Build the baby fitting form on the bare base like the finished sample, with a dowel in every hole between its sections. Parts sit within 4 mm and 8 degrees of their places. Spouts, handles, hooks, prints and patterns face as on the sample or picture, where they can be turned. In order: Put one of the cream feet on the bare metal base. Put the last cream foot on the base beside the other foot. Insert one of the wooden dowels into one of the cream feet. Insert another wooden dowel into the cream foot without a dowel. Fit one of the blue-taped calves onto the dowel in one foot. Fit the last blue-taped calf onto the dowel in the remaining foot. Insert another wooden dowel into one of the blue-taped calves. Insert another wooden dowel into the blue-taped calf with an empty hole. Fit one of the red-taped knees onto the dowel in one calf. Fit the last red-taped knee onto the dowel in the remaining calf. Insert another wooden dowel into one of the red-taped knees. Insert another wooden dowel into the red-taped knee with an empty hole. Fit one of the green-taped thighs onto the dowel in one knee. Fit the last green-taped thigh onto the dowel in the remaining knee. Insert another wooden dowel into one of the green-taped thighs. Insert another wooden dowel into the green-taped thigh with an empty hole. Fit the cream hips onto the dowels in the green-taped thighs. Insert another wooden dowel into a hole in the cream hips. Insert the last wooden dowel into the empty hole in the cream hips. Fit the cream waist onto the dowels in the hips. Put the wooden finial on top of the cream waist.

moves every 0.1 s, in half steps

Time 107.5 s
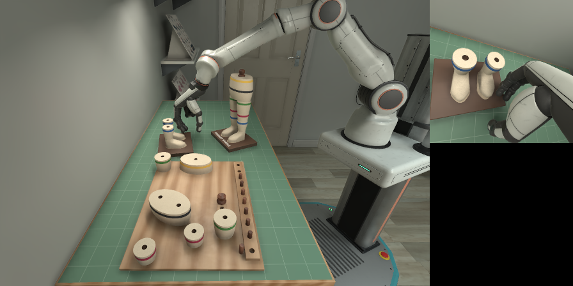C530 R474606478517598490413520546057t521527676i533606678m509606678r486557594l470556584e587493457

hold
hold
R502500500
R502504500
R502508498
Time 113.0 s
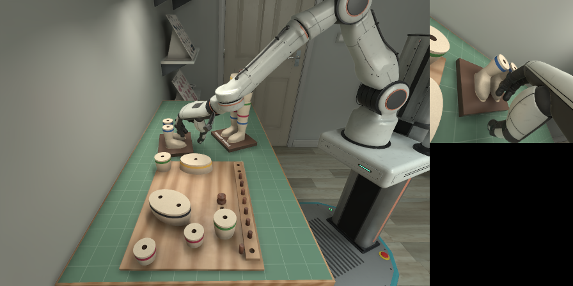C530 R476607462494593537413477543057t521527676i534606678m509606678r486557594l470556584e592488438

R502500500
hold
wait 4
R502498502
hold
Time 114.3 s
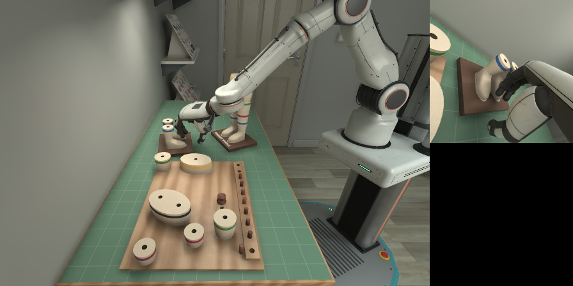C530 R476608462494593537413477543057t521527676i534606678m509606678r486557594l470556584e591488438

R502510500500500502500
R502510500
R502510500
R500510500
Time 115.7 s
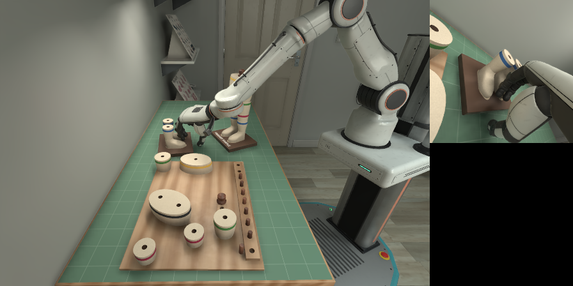C530 R476612464493593537413476543056t521527676i533603678m509606678r486557594l470556584e589490439

R500498504
R499498506i501506501
R499498506i501507501
hold
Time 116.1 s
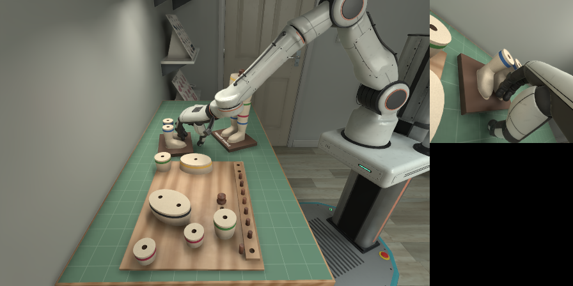C530 R476612464493593537413476543056t521527676i533603678m509606678r486557594l470556584e589490439

Ri501508501
Ri501509501
hold
R500500504
R500498504i501510500
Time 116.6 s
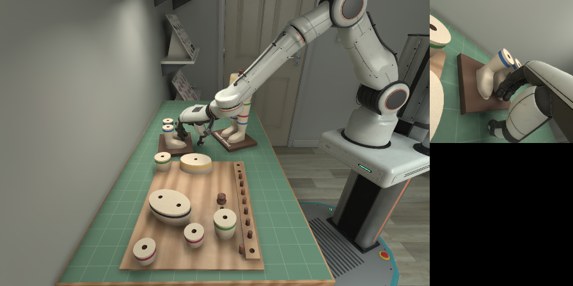C530 R476612464493593537413476543056t521527676i533604678m509606678r486557594l470556584e589490439

R502496500
R505492494
R505480492i501508501
R506468497i501505501
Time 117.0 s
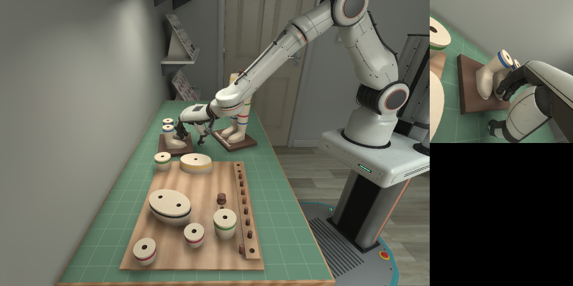C530 R476610464493593537413476543061t521527676i534613678m509606678r486557594l470556584e590489439

R506460499i500498500
R504462500i499493500
R502478500i499493499
R502494500
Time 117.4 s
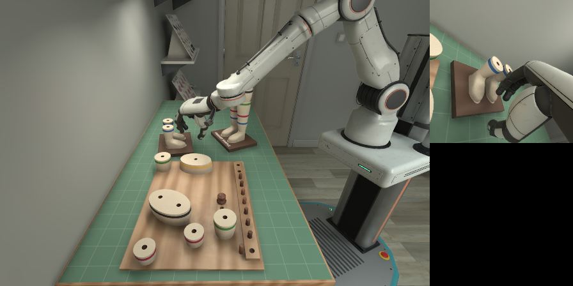C530 R477603463493593537413476543059t521527676i534608678m509606678r486557594l470556584e594486439

Ri500498500
hold
R504496496t500503500i500497500m500496500
R513496487500498500500t500508500i500492500m500490500
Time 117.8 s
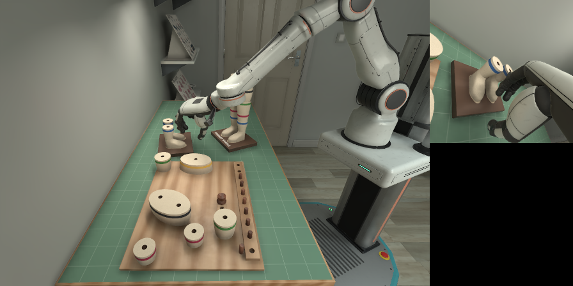C530 R477603463493593537413476543057t521528676i534606678m509605678r486557594l470556584e594486439

R527494470498496500500t500511500i500488500m500488500
R545490450494494499500t500510500i500488500m500488500
R556486435490492499500t500510500i500489500m500495500
R563486427488490499500t500507500i500494500m500495500
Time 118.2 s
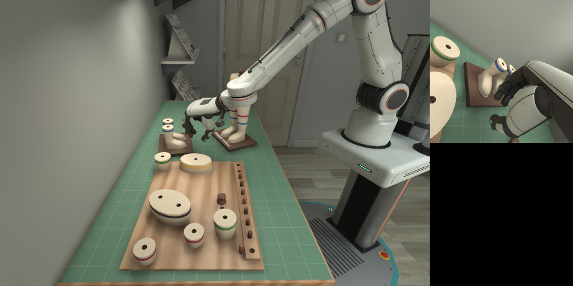C530 R485601453491594533411478540030t521540676i534592678m509591678r486557594l470556584e601481437

R567486424486486497500t500502500i500496500m500497500
R569484422482482496500t500498500m500499500
R569486422480480494500t501504499i500496499m500497499r500500499l500500499
R569490422479480492500t500502500i500499500m500499500r499500500l500499500
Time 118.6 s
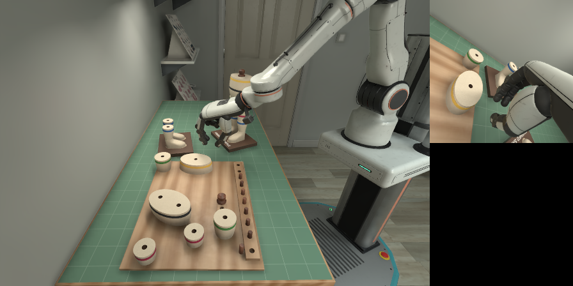C530 R499598435489597521407483531024t521543676i534587678m509589678r486557594l470556584e615474437

R567492422479480492500t501504499i500498499m500497499r500500499l500500499
R567494422483482492500t500498500i500502500m500501500r500500501l500500501
R567500422485484493500t500499500
R563504425486486495500t500499501
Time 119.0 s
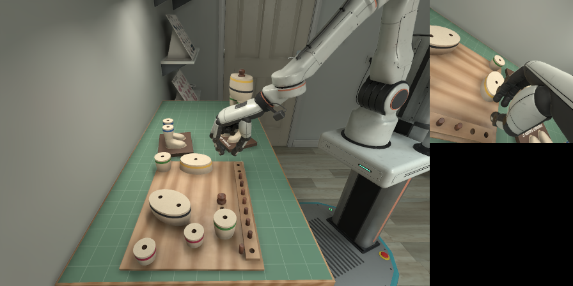C530 R514597416491599507403490520022t521544676i534587678m509588677r486557594l469556585e627470438

R556506435490490495500
R543506452492494495500
R525504470494496495500
R511502487
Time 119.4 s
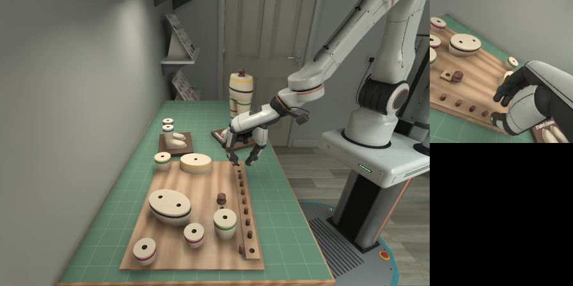C530 R523598405493600502401493515022t522544677i534588678m509588678r486557594l469556585e631469438

hold
hold
hold
hold
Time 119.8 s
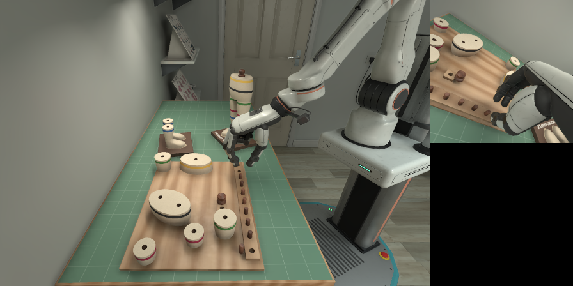C530 R523599405494600501401494515022t522545677i534588678m509588678r486557594l469556585e631469438

R500512498t500501500
R498526496t500502500r500500499
R498540496t500507498i499498499m500497499r500501497l501500498
R498548498t500501500i500501500m500500501r500500499l501500500
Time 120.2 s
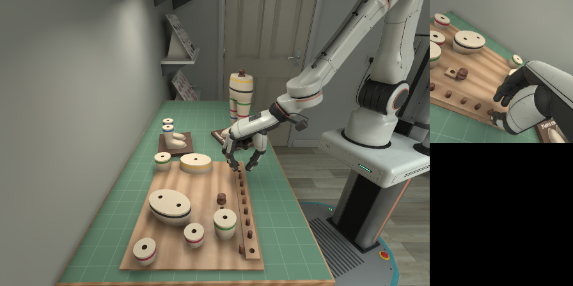C530 R523604404494600501401494515020t522547676i533588677m509588677r486557593l470556584e627470435

R500544500t500506498i500498499m500497499r500500499l501500499
R502530500t501510497i500495499m500495498r500500496l500500496
R502512500t501515496i499493499m499493497l501500496
R502502500i499495499r500500496l501501496
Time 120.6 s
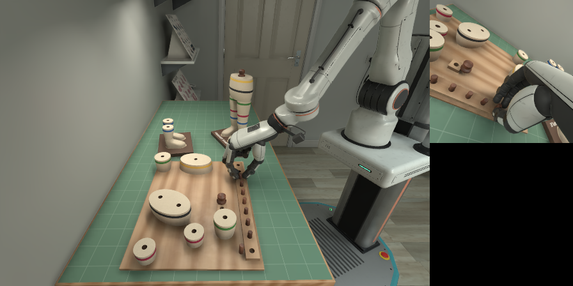C530 R523611403494600501401494515005t522556674i533583676m509583676r486557589l470556581e622472433

Rt499491503i501505502m500504502r500500505l500500504
Rt500491503i500503501m501503502r500500504l500500504
Rt500497501i500501500m501501501r500501499l500500499
R500500504t500504499i499496499m500496499r500500496
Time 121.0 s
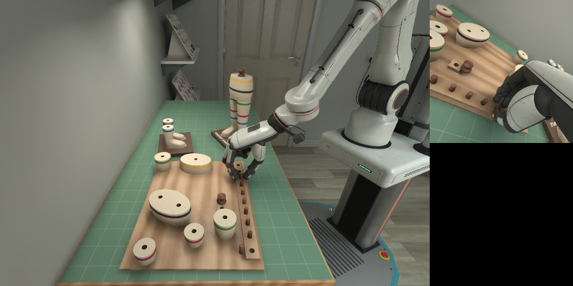C530 R523611403494600501401494515012t522551676i533585677m509585677r486557592l470556583e622472433

R497498506t500507498i500496499r500500496l501501496
Rt499498501i501501501m500499501r500500505l500499504
Rt499495502i501499502m500498502l500499505
hold
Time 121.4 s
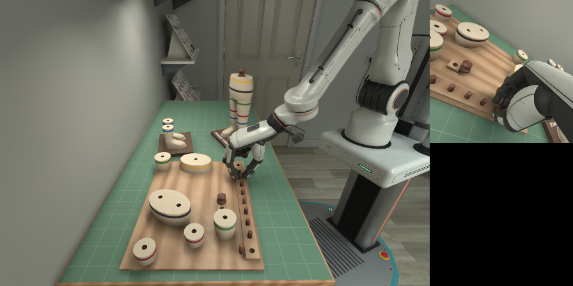C530 R522611404494600501401494515009t521552676i534584678m509582678r486557593l470555583e622472433

Ri500495500m500496500
Rt500499500i500493499m500495500
Ri500493500m500495500
R502496500i500495500m500495500
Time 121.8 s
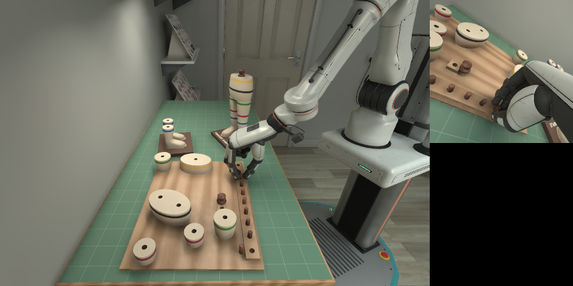C530 R522611404494600501401493515006t521549677i534577678m509576678r486557594l470555585e622472433

Rt501504499i499500499m500499499r500500499
Rt501509498i499498498m500498498r500500497l500501498
Rt501513497i499497498m500497498r500500496l501501496
Rt501510497i499495498r500500496
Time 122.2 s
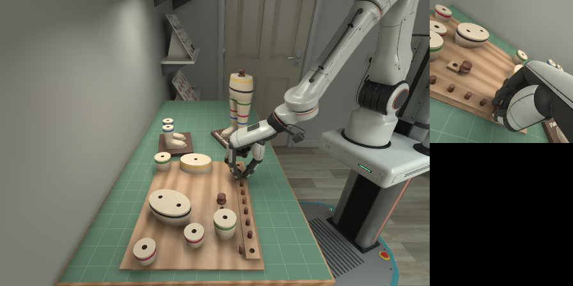C530 R522611404494600501401494515000t521553676i534576678m509574677r486557591l470556583e622472433

Rt500508498i499494498m499496498r500500496l501501496
Rr499500496l501501497
Rr499500496l501501497
Rt501507498m500498499r500501496l500501497
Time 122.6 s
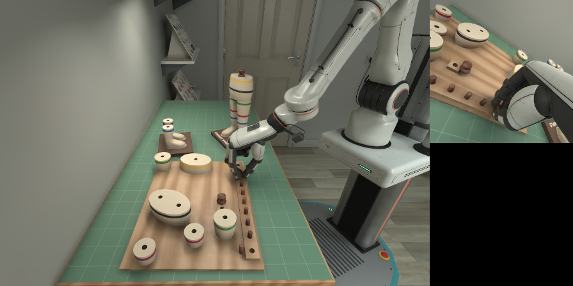C530 R522611404494600501401494515000t521554676i534575677m508573676r486557587l470557578e622472433

hold
Rt502508498i499496499r500501496l500501497
R502490502
R500478502r499501497l500501497
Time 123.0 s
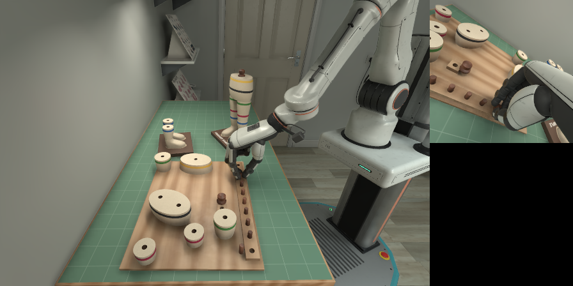C530 R522610404494600501401494515000t521555676i534576678m508573676r486558582l470558575e623472433

R489464509
R474454522t501508497m500498499r500502498l500501498
R456448538
R439446549
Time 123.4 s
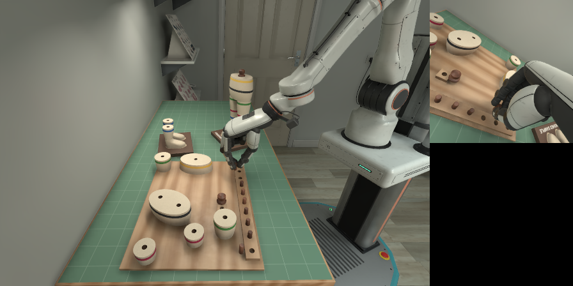C530 R517601408494600501401494515000t521556676i534576678m508573676r486560580l469560572e626470437

R429450556500498500500
R424454559
R424456561502496502500t501507498r499501499
R422458561502496502500
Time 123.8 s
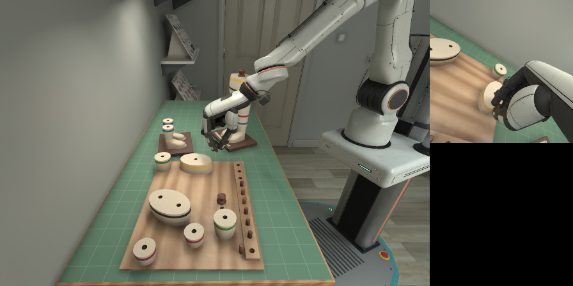C530 R500591421494600501401494513000t521556675i534576678m508573676r486560580l469560572e622471440

R420462563500496502500
R420466563500494502500
R422470563502494502500
R420472565502496502500
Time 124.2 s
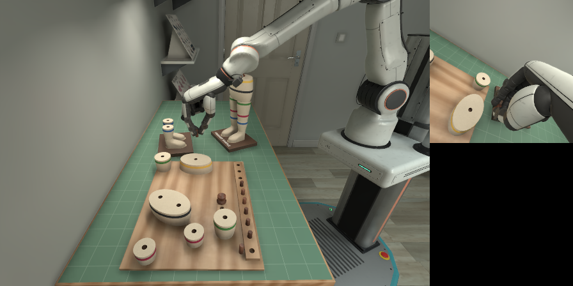C530 R483584434494600500401494509000t521556675i534576678m508573676r486561579l469560572e612475443

R418478567500496502500
R418484565500496502500
R424490561
R429494558502498504500
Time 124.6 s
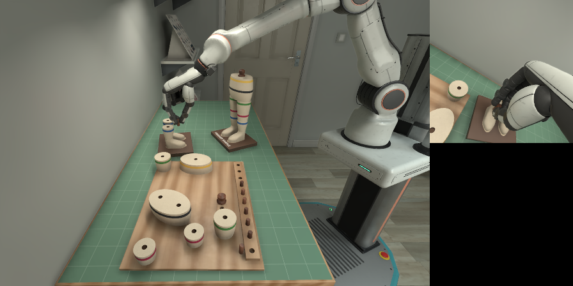C530 R464581448495600500400495506000t521556675i534576678m508573676r486561579l469560572e598483448

R442498547
R459500532
R478500516
hold
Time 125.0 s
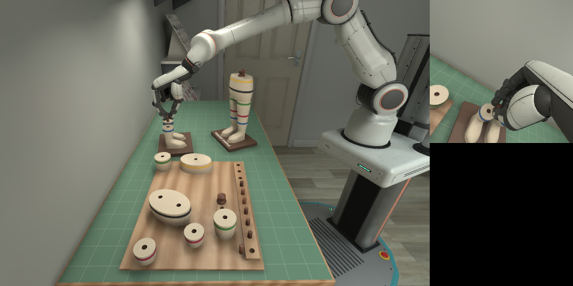C530 R454581456494600500400494505000t521556675i534576678m508573676r486561579l469560572e590489451

R502498500
hold
hold
hold
R504498498
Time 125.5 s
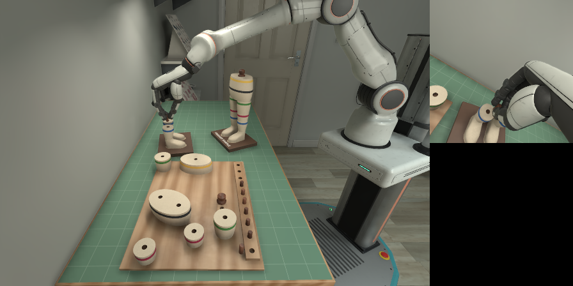C530 R454581457493600500400493505000t521556675i534576678m508573676r486561579l469560572e591489451

R504498496
hold
hold
R502498500500498500500
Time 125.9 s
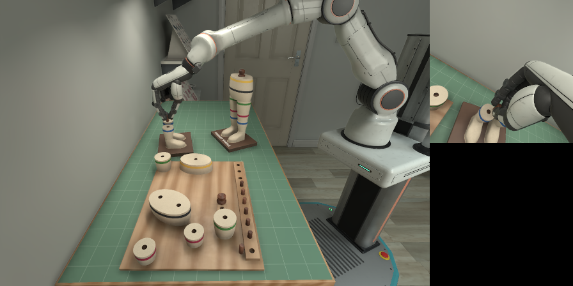C530 R454581456493600500400493505000t521556675i534576678m508573676r486561579l469560572e591488451

R504502498
R504506496
R505508494
R505508494
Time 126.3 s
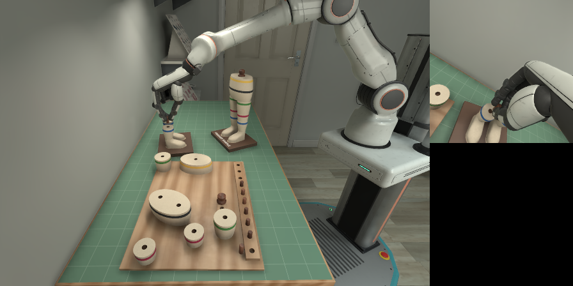C530 R455582455493600500400493505000t521556675i534576678m508573676r486561579l469560572e591489450

R505508494
R502506496
R502508498
R502510498
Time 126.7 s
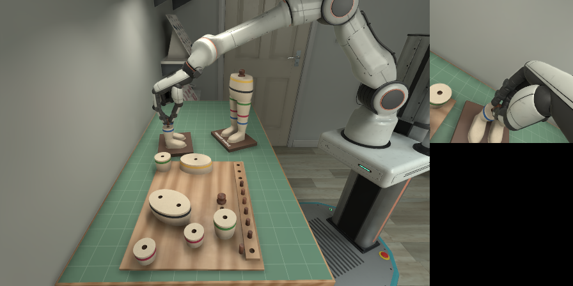C530 R455584455493600500400493505000t521556675i534576678m508573676r486561579l469560572e590489450

R502510498
R502508500
R504508500
R504506500
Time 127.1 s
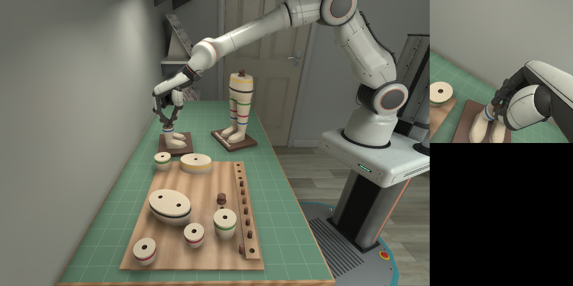C530 R455587455493600500400493505000t521556675i534576678m508572676r486561579l469560572e590489450

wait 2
Rm500498500
Rt501501499i499500499m500504501r500499502l501499502
Rt500493501i501509501m501511502r500497509l501498506
Rt500489501i501512501m501514501l501496511
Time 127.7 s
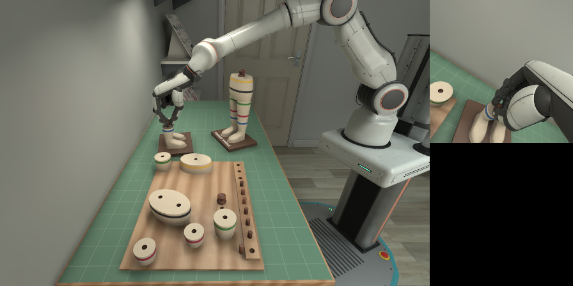C530 R455587455493600500400493505001t521555675i534579678m508575676r486559582l469559574e590489450

R502500500t500489501i500511500m501514501r500498511l501497509
R502490500i499505499
R502480500t500498500i499501499m500503500r500500503l500500503
R504470498m500500501r500500502
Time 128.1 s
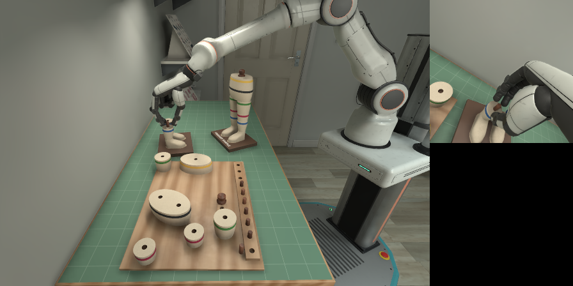C530 R455586455493600500400493505023t521545676i534589678m509589677r486557593l470556584e590489450

R509462495
R517460487l501500500
R537474471
R556492455
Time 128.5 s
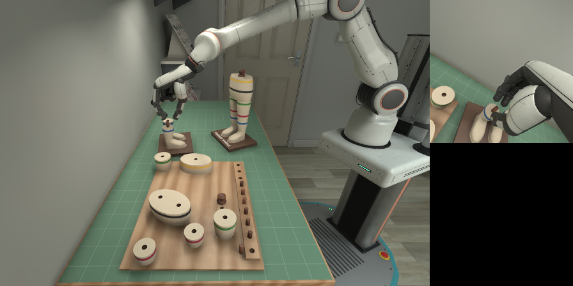C530 R459579451493600500400493505023t521545676i534589678m509589678r486557594l470556585e595485449

R569506442500502500500
R574512434
R578518435500502498500
R580520433
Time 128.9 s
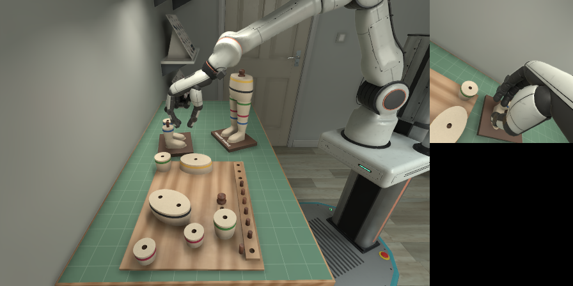C530 R474582438492600500400492506023t521545676i534588678m509588678r486557594l470556585e607477444

R578522435500504498500
R578524435
R576524437498504498500
R578524435498506496500
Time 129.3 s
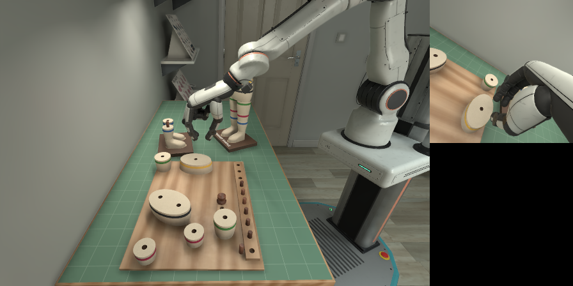C530 R491587423492600501401492509023t521545676i534588678m509588678r486557594l470556585e618473440

R576526437
R576526437500504498500
R578528435498504498500
R574528436498504498500
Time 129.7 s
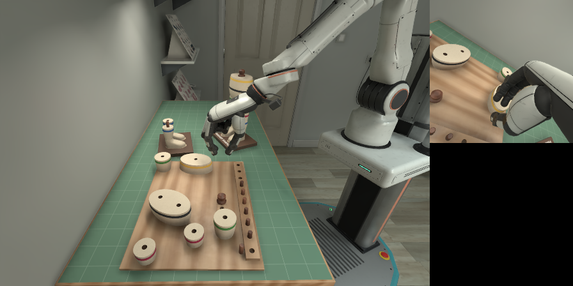C530 R508592409493600501401493513023t521545676i534588678m509588678r486557594l470556585e625470437

R569526442
R563524447498502498500
R550518460
R532512475
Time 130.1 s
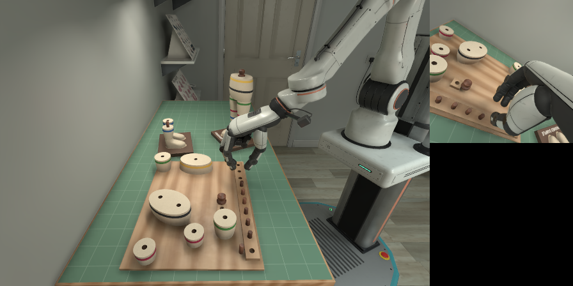C530 R521597397492600501401492514023t521545676i534588678m509588678r486557594l470556585e629470435

R515506489
hold
hold
hold
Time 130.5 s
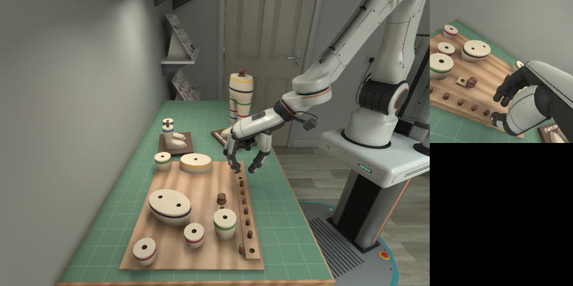C530 R523598395493600501401493514023t521545676i534588678m509588678r486557594l470556585e629470435

hold
hold
R500498504
hold
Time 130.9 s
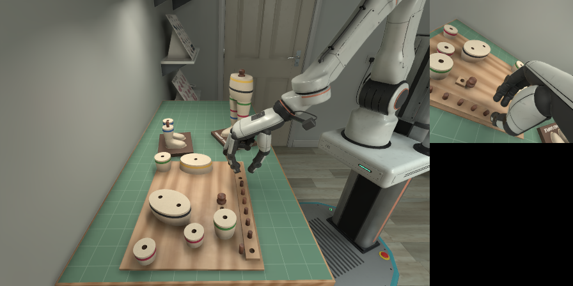C530 R523598396494600501401493514023t521545676i534588678m509588678r486557594l470556585e629470435

hold
hold
R500510498m500499499
R501524494t500503500i499498500m499497499r500500499l500500499
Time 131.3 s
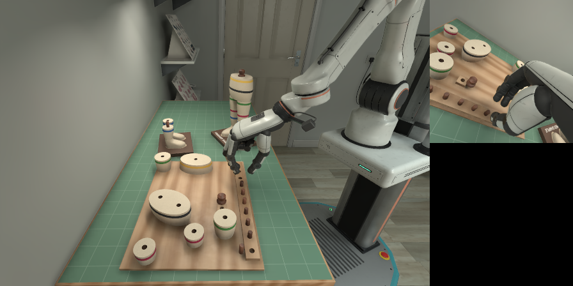C530 R523600395494600500401494514022t521545676i534588678m509588678r486557594l470556585e629470434

R501540494t500501500m500498500r500501500l500499500
R500550496t500501500i499500500m500499500r500501500l501500500
R500544498500502500500t500504499i500498499m500498499r500500498l501500499
R502530500t501500500i501500500m500499500r500499500l501500500
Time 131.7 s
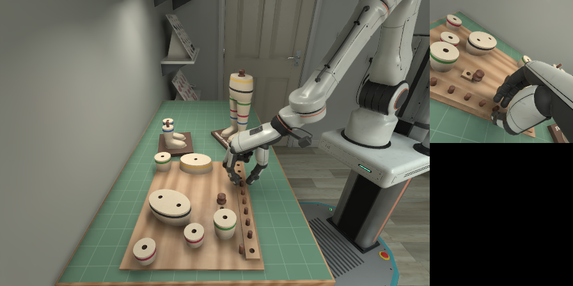C530 R523610394494600501401494515017t521548676i533586677m509585677r486557593l470555584e622472430

R502512502t500503500i500498500m500498500r500500499l500500499
R502502502t500505498i500497499m500497499r500500496l500500497
Rt500508498i499496499m500496498l501500496
Rt500498501i500501501m500502501r500500502l500500502
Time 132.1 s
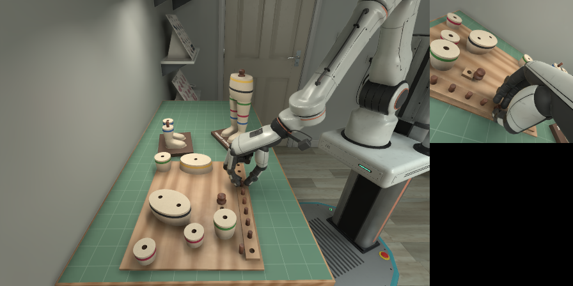C530 R523611394494600501401494515008t522553674i533583677m509582676r486557589l470555581e621473429

Rt500496502i500501501m500500501
Rt500498502i501498501m500498502
Rt500503500i500496500m500496500
Rt500505500i500495500m500495500
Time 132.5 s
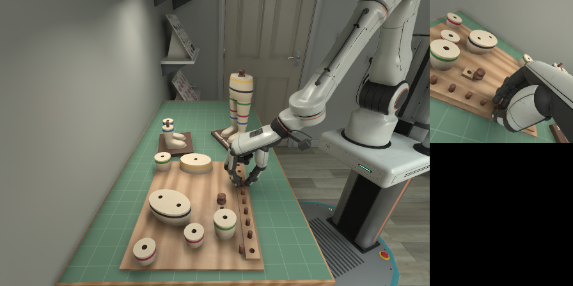C530 R523611394494600501401494515009t522551676i534582678m509581678r486557594l470555585e621473429

Rt500505500i500495500m500495500
Ri500495500m500495500
Rt500501500i500495500m500495500
Ri500499499m500499499
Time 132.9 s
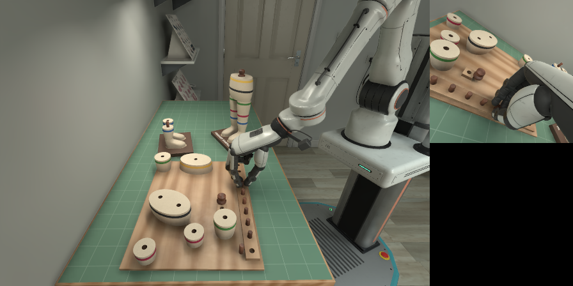C530 R523611394494600501401494515002t522553677i534577679m509576679r486557594l470555585e621473429

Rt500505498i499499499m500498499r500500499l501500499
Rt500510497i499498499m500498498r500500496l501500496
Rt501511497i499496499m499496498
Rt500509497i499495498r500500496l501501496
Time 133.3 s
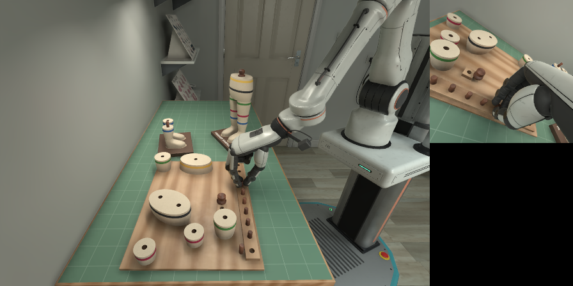C530 R523611394494600501401494515000t522557676i534578678m509575677r486557590l470556581e621473429

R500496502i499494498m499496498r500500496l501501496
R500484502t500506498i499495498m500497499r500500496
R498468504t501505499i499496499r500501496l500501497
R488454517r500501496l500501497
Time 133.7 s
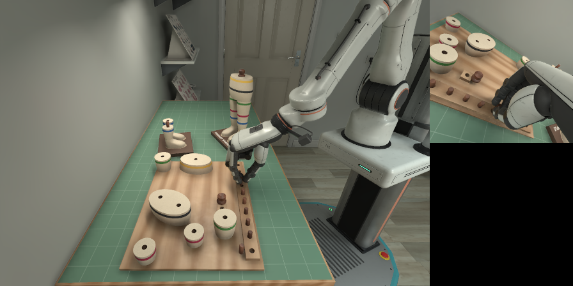C530 R522606395494600501401493515000t522557676i534578678m508573677r486558585l470557577e623472431

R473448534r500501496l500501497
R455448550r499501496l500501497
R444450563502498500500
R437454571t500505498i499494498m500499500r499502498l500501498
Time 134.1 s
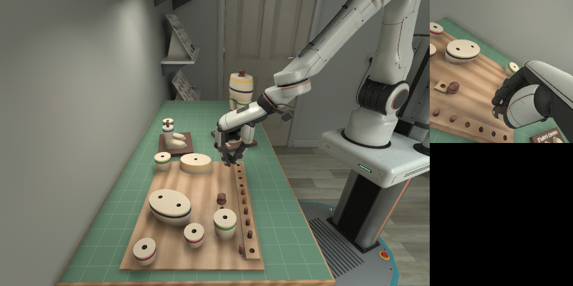C530 R512595406494600501401494514000t522558676i534578678m508572676r486558581l469558574e626470436

R435460572t500506498l500501499
R435464574500498500500t500507498i498494498r500502499l500501499
R435466574m500499499r500502499
R433466574502496502500i498494498
